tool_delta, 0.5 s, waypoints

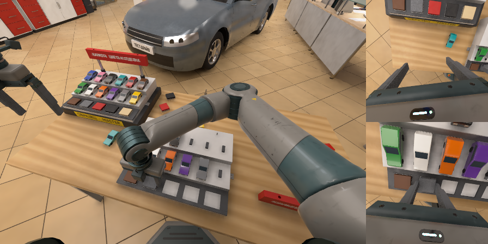R -121 558 197, -1 100 1, 97 1 -26, 55. L -516 359 371, 0 100 0, 100 0 0, 128. Base. Head 0 48. Camera 597, 0 75 67, 100 0 0

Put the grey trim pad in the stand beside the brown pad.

R498498503499500500490 L499500499 B500500500 E499500
